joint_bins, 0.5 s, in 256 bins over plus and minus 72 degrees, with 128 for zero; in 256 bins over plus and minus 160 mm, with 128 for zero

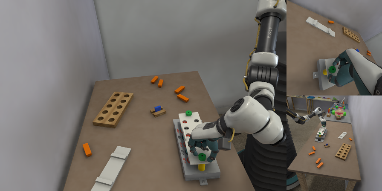R joints 39 4 63 -34 -109 96, 521 -374 96, 0 0 -100, -31 -95 0, 19, tips 15 23 124, 15 70 126, 6 43 73, -10 41 63, -21 39 57. Torso joints 376. Base. Camera 1037 -339 667, -77 -32 -55, -31 94 -10

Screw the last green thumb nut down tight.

100 141 175 164 163 42 49 128 128 128 128 128 128 128 128 129 128 128 131 128 128 129 128 128 128 128
